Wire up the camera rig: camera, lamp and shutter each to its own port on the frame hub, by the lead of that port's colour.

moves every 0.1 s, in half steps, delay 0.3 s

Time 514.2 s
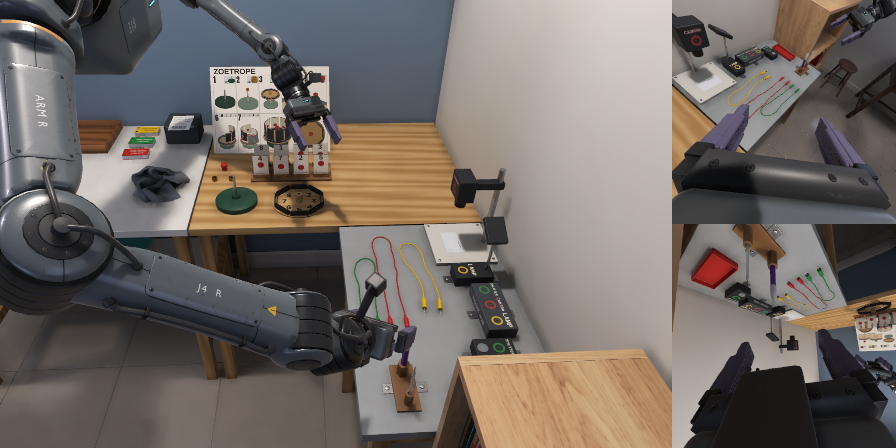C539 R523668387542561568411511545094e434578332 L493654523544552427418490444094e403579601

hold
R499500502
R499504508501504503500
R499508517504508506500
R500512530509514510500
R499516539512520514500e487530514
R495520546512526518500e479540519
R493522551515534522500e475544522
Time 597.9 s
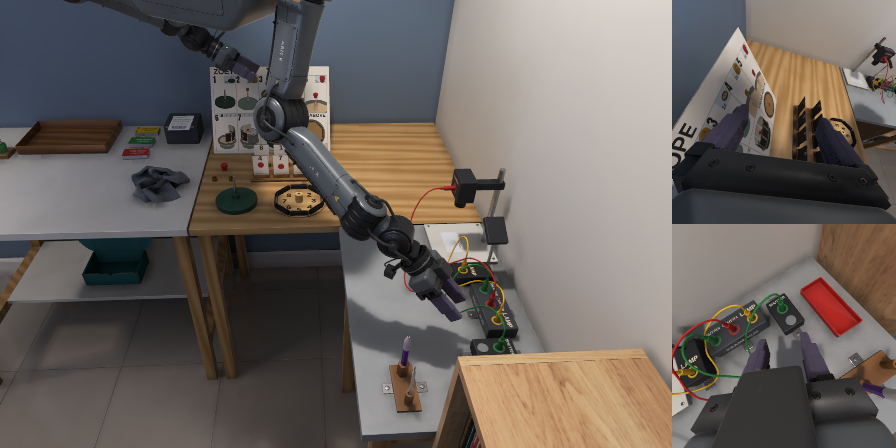C539 R569698424566571475465500406045e472620490 L437654640585552497503490401094e322579607

done
